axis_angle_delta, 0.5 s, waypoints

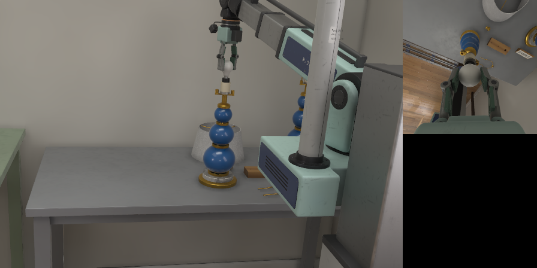R 680 187 1156, 0 0 -100, 48 -88 0, 43. Base. Camera -983 609 1412, 94 -20 -29, -18 -98 7

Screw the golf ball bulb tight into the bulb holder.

position: 0.0 0.0 0.0; rotation: 0.00 0.00 1.00 12.7; gripper: 5.3
base: 0.0 0.0 0.0
